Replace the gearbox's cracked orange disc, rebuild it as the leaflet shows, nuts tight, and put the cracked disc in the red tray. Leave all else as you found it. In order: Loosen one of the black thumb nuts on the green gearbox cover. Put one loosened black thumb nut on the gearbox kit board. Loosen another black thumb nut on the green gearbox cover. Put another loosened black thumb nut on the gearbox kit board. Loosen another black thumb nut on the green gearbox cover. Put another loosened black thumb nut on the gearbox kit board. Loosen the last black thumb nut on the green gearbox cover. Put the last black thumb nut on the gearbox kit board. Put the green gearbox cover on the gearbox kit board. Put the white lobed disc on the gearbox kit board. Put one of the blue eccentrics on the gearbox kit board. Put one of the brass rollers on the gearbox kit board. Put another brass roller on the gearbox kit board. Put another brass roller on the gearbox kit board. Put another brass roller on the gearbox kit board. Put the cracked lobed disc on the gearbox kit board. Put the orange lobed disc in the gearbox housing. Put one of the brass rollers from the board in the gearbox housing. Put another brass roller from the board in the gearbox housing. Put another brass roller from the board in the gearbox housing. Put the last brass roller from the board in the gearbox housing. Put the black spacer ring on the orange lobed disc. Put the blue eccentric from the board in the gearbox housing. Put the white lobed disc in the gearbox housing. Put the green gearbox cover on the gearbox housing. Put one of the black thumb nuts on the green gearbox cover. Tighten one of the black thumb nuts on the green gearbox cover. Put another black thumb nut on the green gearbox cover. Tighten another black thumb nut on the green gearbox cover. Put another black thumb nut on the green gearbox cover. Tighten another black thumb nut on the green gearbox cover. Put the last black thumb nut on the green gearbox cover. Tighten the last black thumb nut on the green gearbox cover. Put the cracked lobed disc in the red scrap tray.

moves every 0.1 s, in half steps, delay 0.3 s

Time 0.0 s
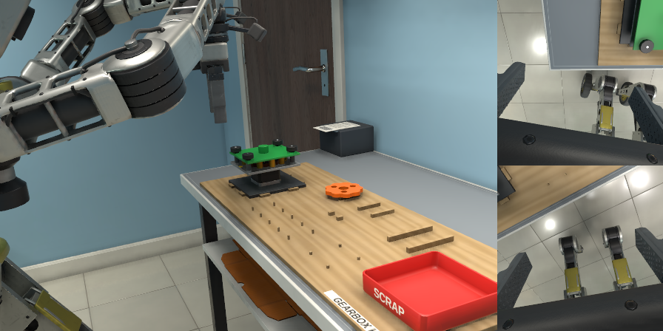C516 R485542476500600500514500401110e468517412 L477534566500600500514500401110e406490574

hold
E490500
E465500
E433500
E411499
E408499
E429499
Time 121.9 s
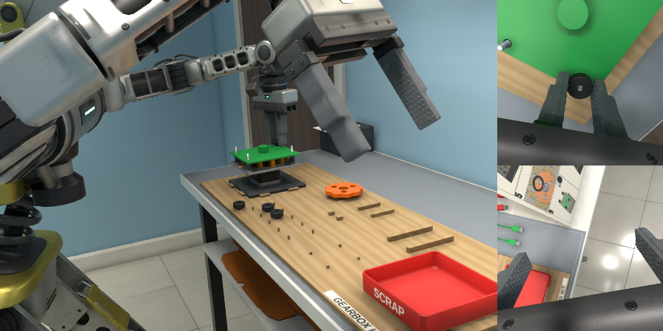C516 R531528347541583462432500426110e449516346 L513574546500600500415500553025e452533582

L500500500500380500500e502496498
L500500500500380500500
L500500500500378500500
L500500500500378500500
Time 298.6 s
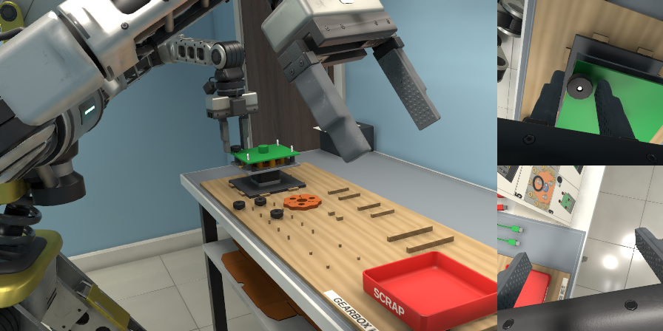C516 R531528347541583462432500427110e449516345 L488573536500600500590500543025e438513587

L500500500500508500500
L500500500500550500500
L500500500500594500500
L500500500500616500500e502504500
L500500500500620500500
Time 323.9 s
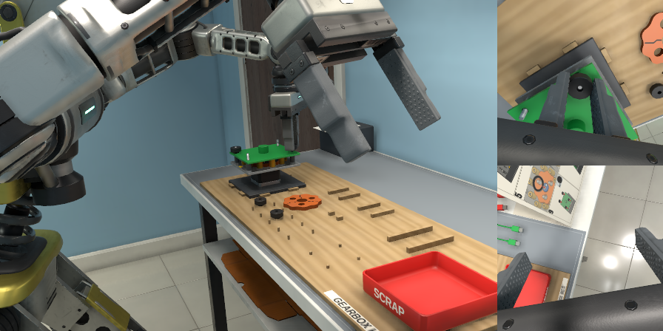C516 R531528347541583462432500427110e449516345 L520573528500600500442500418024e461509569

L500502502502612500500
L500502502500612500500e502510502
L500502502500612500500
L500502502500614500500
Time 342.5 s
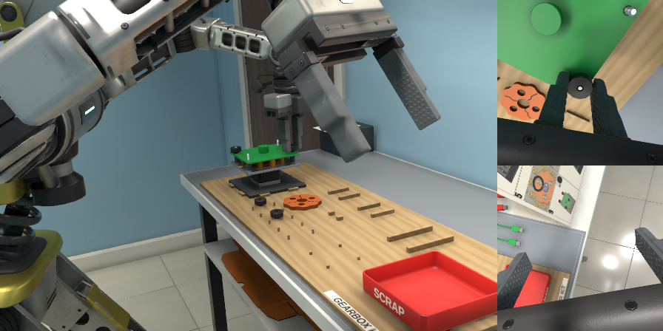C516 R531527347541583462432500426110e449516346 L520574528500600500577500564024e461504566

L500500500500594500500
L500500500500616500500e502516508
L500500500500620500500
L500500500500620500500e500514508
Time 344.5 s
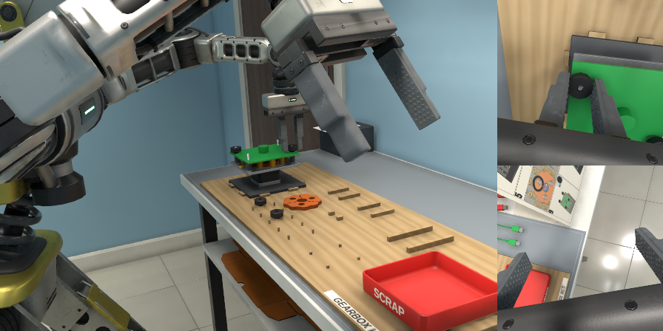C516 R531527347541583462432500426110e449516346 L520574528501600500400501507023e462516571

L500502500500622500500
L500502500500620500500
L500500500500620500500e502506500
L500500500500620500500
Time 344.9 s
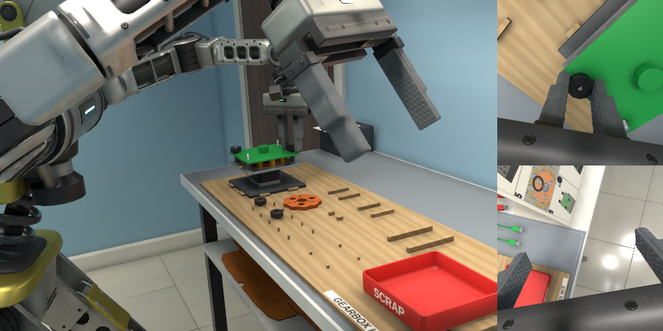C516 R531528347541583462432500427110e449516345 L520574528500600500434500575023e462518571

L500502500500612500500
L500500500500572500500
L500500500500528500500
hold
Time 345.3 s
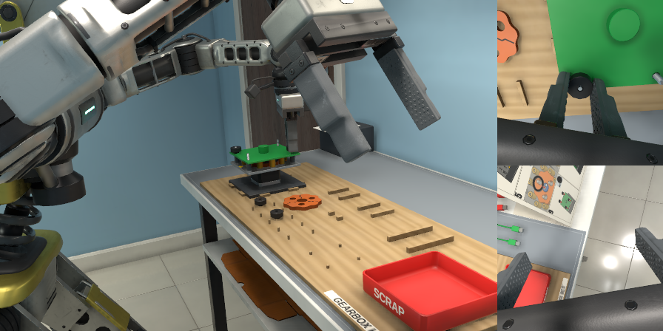C516 R531528347541583462432500427110e449516346 L520574528500600500524500597023e462520571

hold
L500500500500494500515e500492498
L500500500500482500511
L500500500500446500500
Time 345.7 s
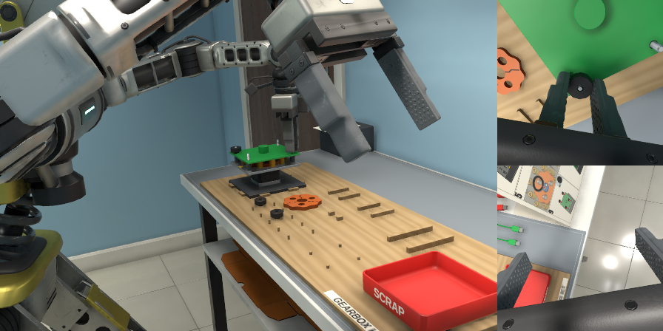C516 R531528347541583462432500426110e449516346 L520574528500600500536500593023e463520571

L500500500500406500500
L500500500500386500500e500492498
L500500500500382500500
L500500498500382500500e498488498
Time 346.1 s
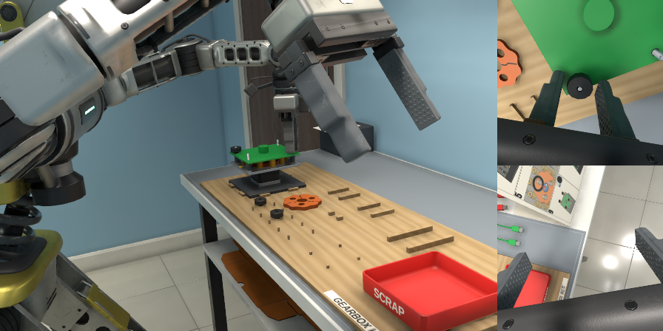C516 R531528347541583462432500427110e449516346 L520574528500600500498500600034e462520571

L500500500500384500500
L500500500500384500500
L500500500500382500500e498488498
L500500500500382500500
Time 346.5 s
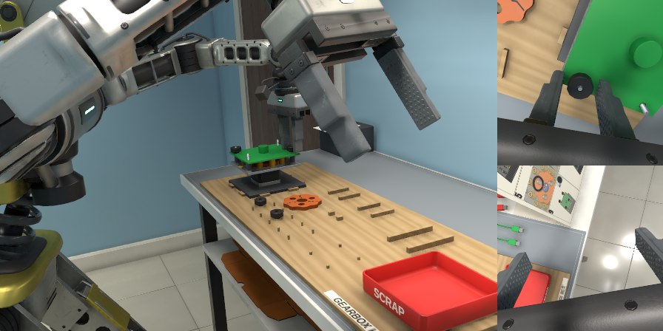C516 R531528347541583462432500427110e449516346 L521574528500600500423500564034e462517571

L500498500500382500500
L500500500500382500500e500490496
L500500500500382500500
L500500500500382500500e500488496
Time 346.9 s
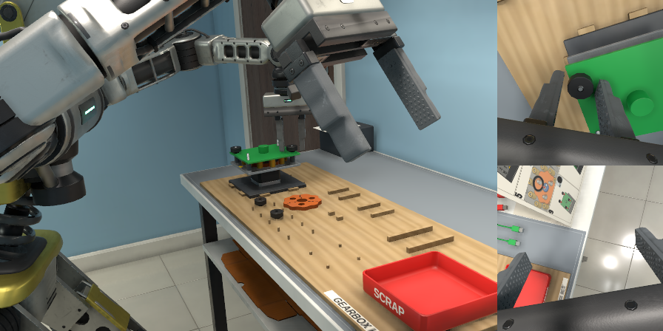C516 R531528347541583462432500427110e449516346 L520574528500600500402500482034e462516571

L500500500500384500500
L500500500500384500500e498486496
L498502500500382500500
L500500500500382500500
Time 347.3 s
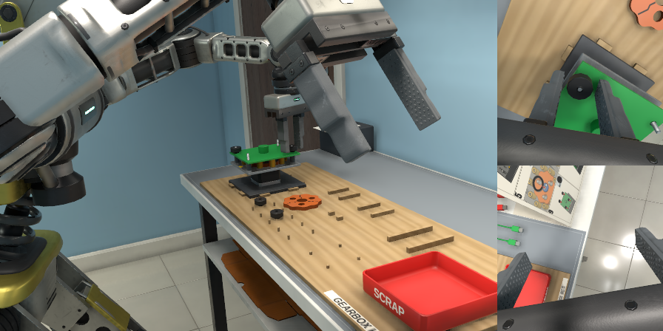C516 R531527347541583462432500426110e449516346 L521574528500600500449500414034e462513570

L500500500500382500500e498486496
L500500500500382500500
L500498500500382500500
L500500500500382500500e498486494
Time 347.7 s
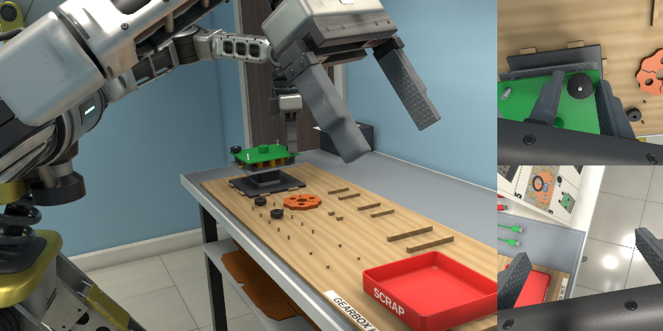C516 R531527347541583462432500426110e449516345 L520574528500600500533500406034e462511569

L500500500500384500500
L500500500500384498500e496482494
L500500500500390498500
L500498500500430500500
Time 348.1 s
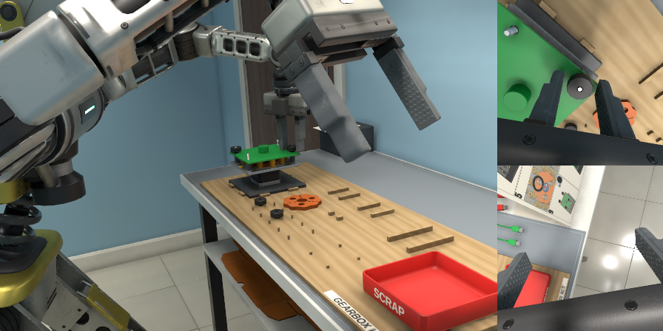C516 R531528347541583462432500427110e449516345 L520574528500600500593500464034e461508568

L500500500500474500500
hold
hold
L500500500500500500480
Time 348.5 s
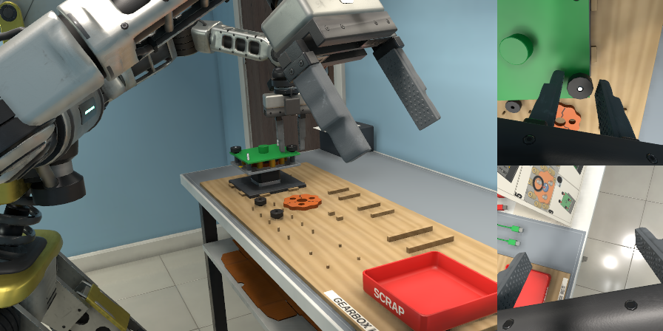C516 R531528347541583462432500427110e449516346 L520574528500600500599500516034e461506567

hold
hold
hold
L500500500500508500500
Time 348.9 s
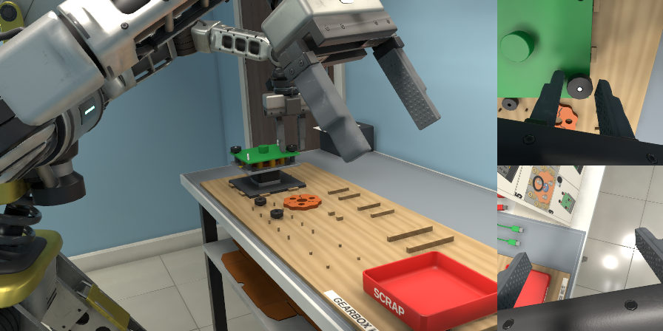C516 R531527347541583462432500426110e449516346 L520574528500600500599500516025e461506567

L500500500500546500500
L500500500500588500500e502510504
L500500500500610500500
L500500500500614502500e502512504
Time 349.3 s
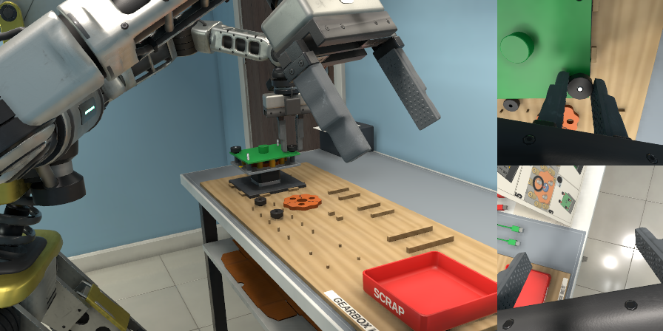C516 R531528347541583462432500426110e449516346 L520574528500600500600500493025e461507567

L500500500500614502500
L500500500500612502500
L500500500500612502500e500510504
L500500500500614500500
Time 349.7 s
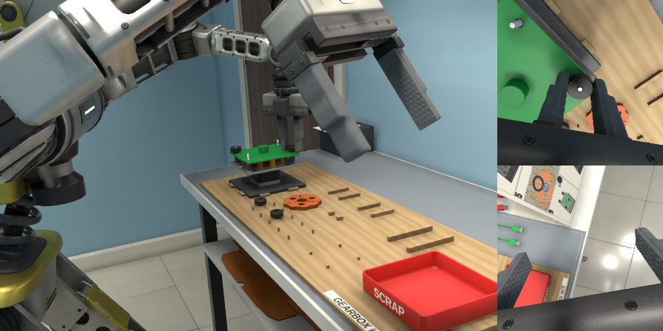C516 R531528347541583462432500426110e449516346 L520574528500600500562500422025e461509569

L500500500500614500500
L500500500500612500500e502510502
L500500500500612500500
L500500500500614500500
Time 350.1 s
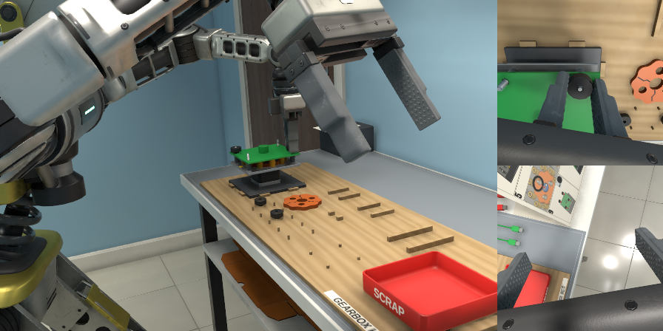C516 R531528347541583462432500426110e449516346 L520574528500600500484500401025e462513570

L500500500500614500500e502508502
L500500500500612500500
L500500500500612500500
L500500500500614500500e502506500
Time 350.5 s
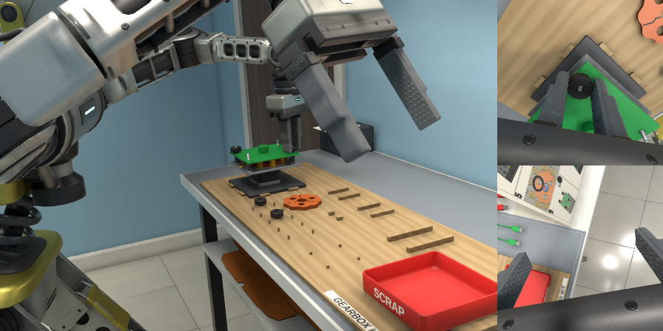C516 R531527347541583462432500426110e449516346 L520574528500600500422500437025e462515570

L500500500500614500500
L500500500500614500500
L500500500500614500500e502506500
L500500500500614500500
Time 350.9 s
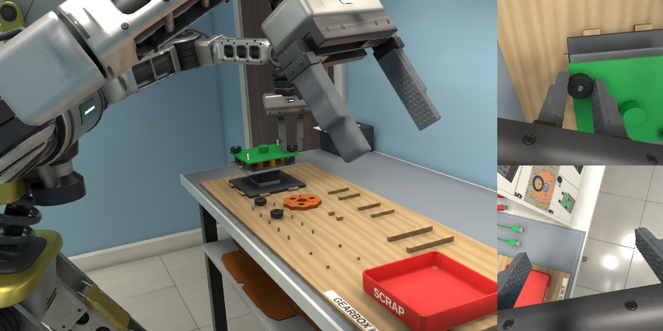C516 R531528347541583462432500427110e449516346 L520574528500600500401500515025e462516571

L500500500500614500500
L500500500500606500500e502506500
L500500500500570500500
hold
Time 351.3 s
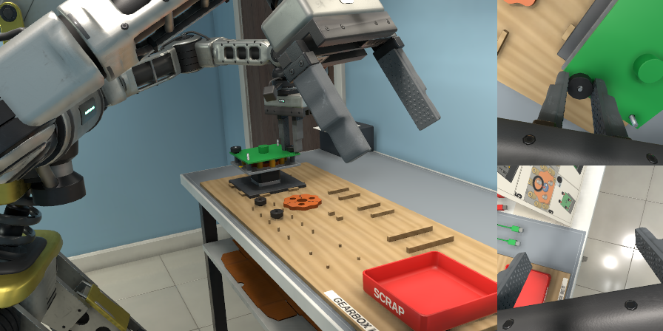C516 R531528347541583462432500427110e449516346 L520574528500600500452500588026e462518571

hold
L500500500500500500500
L500500500500500500514
L500500500500500500510
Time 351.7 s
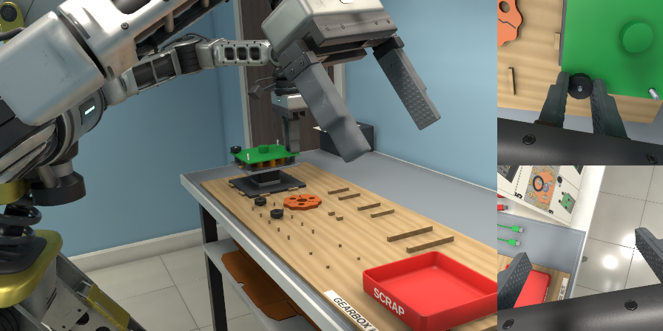C516 R531527347541583462432500426110e449516346 L520574528500600500471500596024e462519571

hold
hold
L500498500
L500480500
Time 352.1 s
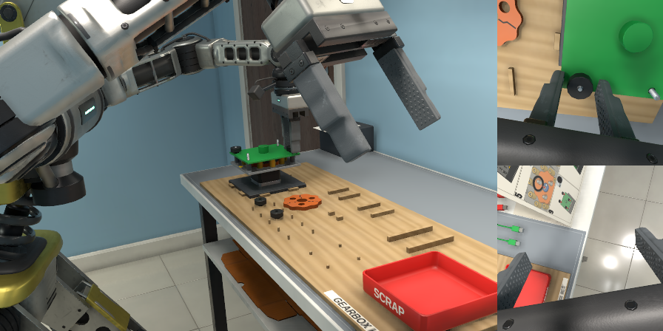C516 R531528347541583462432500426110e449516346 L520574528500600500471500596034e462519571

L500462496500498500500
L497454484500486500500
L491460470500470500500
L488476453500454500500
L487492441500444500500e515480475
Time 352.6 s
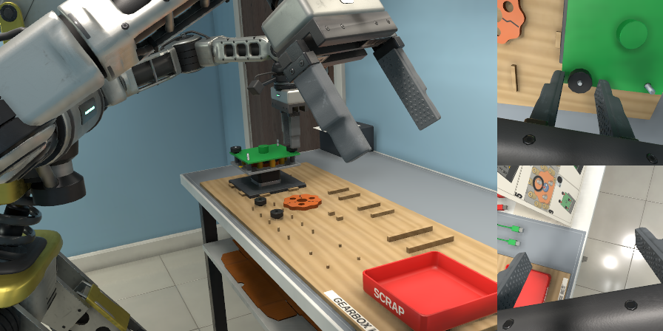C516 R531527347541583462432500427110e449516346 L520569527500600500470500595034e462516570

L485500435500438500500e517480471
L485500431500434500500e517482469
L483500431500432500500
L483500431500432500500
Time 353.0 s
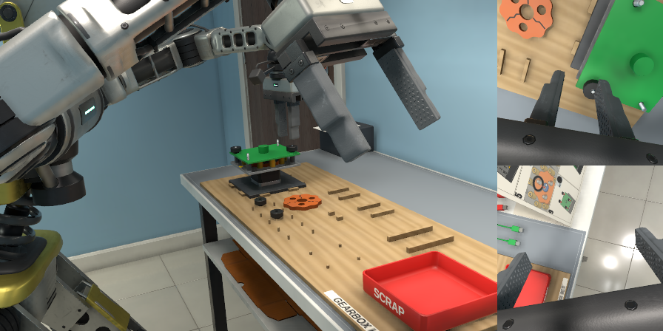C516 R531527347541583462432500427110e449516346 L517565515500600500434500575034e465512565

L483500431500432500500
L483500429500432500500e518480455
L483500429498432500500e516478455
L483502431498432500500e516482453
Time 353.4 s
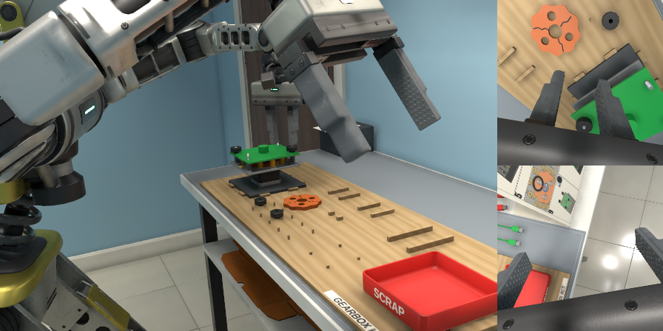C516 R531528347541583462432500427110e449516345 L513565500500600500406500535034e469509557

L483510433500434500500e516488453
L485522437500438500500e516494453
L490552454500454500500e515510467
L495574476500474500500e517526481
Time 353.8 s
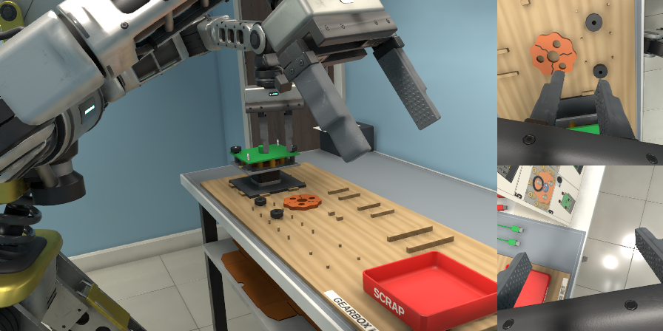C516 R531527347541583462432500427110e449516345 L510565486500600500401500486034e473505547

L496568490498490500500e512526493
L498546496e508522498
L500524500
L500508502500500500500
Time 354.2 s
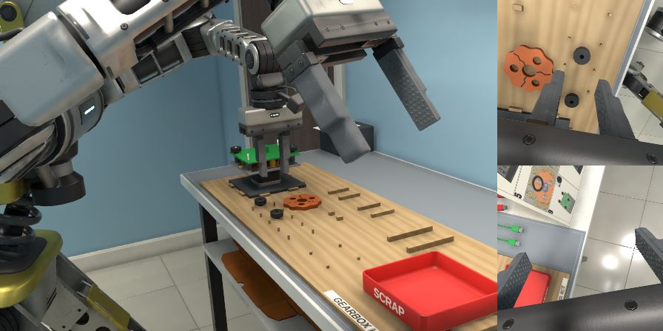C516 R531528347541583462432500427110e449516346 L508577479500600501407500464034e476509542

hold
hold
L500520500
L502540498
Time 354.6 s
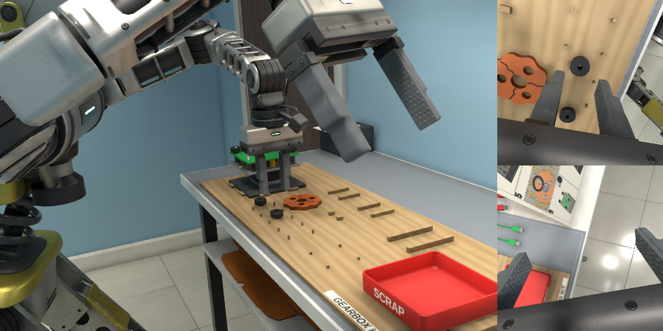C516 R531527347541583462432500426110e449516346 L508581479500600500407500463034e476511542

L500548498
L500544500
L500536500
L500526500
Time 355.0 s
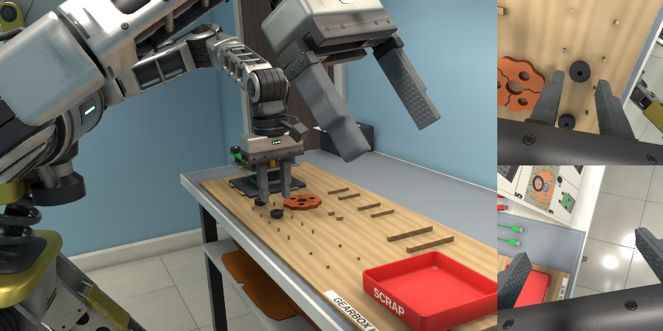C516 R531528347541583462432500426110e449516346 L508589479500600500407500463034e478514541

L500514500
hold
hold
hold
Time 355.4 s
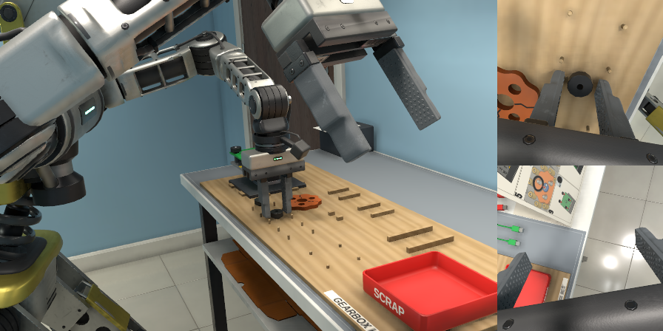C516 R531528347541583462432500426110e449516346 L508594479500600500407500463034e478517541

L500500500500500500481
hold
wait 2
L500490500e498488498
L500474500
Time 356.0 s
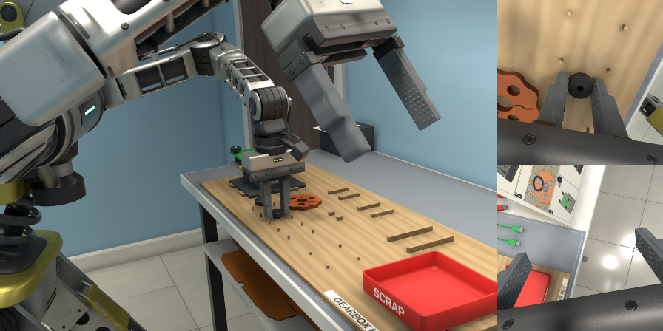C516 R531528347541583462432500427110e449516346 L508594479500600500407500463025e478517541

L500452500
L500434500
L500412500
L500396500e482450501
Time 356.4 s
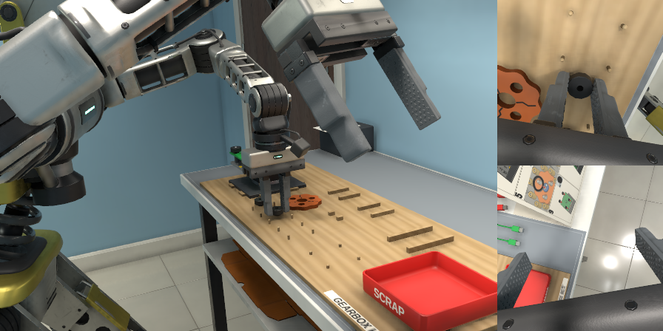C516 R531528347541583462432500427110e449516345 L508588479500600500407500463025e478514541

L498390506500492500500e478446503
L495396516500478500500e474448509
L491424530500462502500
L486460541500446502500
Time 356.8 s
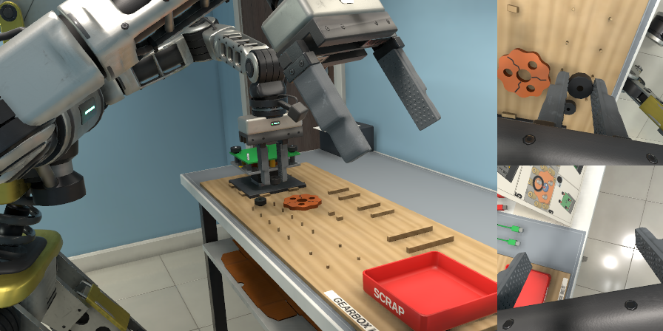C516 R531528347541583462432500427110e449516345 L508570479501600500407500463025e474504543

L484488547500436500500
L484500549502434500500e472482539
L484500549500434500500e470482537
L482500549500432500500e468486539
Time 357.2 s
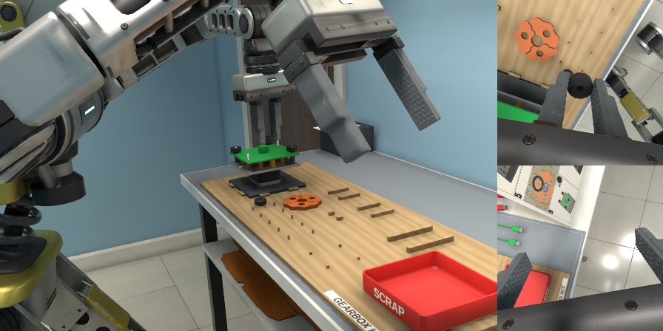C516 R531528347541583462432500427110e449516346 L506557486500600500424500435025e468498549

L482500551500432502500e468490539
L484500551500432500500e466490537
L484500549500432500500e466490535
L482500549500432500500e467492533
